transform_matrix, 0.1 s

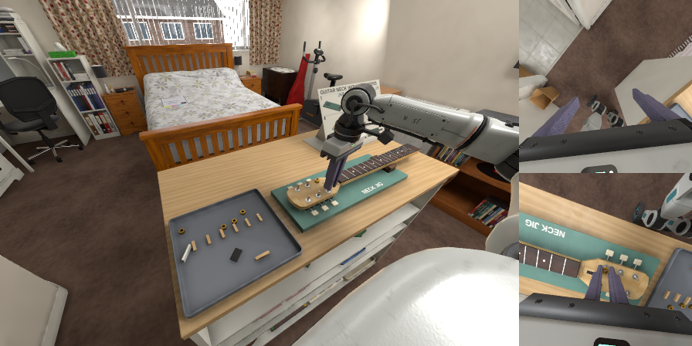R 381 -467 82, 0 0 -100, -9 100 0, 15. L 439 322 202, 0 0 -100, 74 -68 0, 128. Base. Camera 142 -47 466, 66 -42 -62, -54 -84 0
right matrix: -0.996 -0.094 -0.001 0.381 -0.094 0.996 0.004 -0.467 0.000 0.004 -1.000 0.082; gripper: 0.015
left matrix: 0.676 0.737 -0.005 0.439 0.737 -0.676 -0.001 0.322 -0.004 -0.003 -1.000 0.202; gripper: 0.128
base: 0.000 0.000 0.000

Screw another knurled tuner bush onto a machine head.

right matrix: -0.995 -0.097 -0.001 0.380 -0.097 0.995 0.003 -0.468 0.000 0.003 -1.000 0.072; gripper: 0.000
